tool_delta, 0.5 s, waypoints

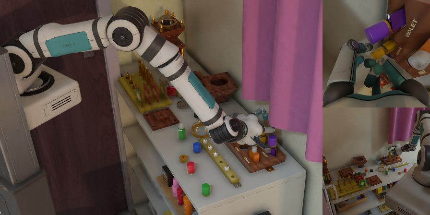R 253 1029 1377, 56 51 65, -82 27 50, 30, tips 0 -26 146, -22 7 87, -9 -14 111, -15 22 147, -39 -13 146. Base. Camera 1115, -4 55 83, 100 8 0

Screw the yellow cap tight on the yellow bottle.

R502499501474485483502t500500499i501499506m498498493r500500500l500500500
